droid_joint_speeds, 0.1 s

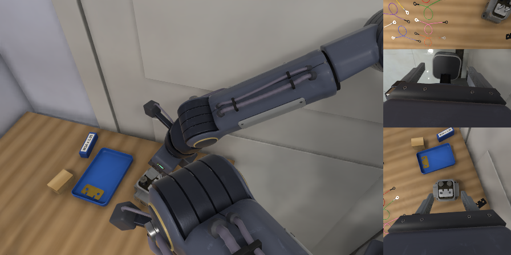R joints 2 38 13 87 -55 42 50, 622 -196 958, 45 -7 -89, -17 -99 0, 68. L joints -36 31 -5 84 -15 77 37, 446 23 1066, 0 0 -100, 0 -100 0, 110. Torso joints 502. Camera 410 126 1512, 25 -61 -75, -93 -38 -1

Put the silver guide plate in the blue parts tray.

[-0.04, 0.23, -0.15, -0.02, -0.17, -0.22, 0.21, 0.38, 0.00, -0.01, 0.00, 0.01, 0.00, 0.00, 0.01, 0.00, 0.001]
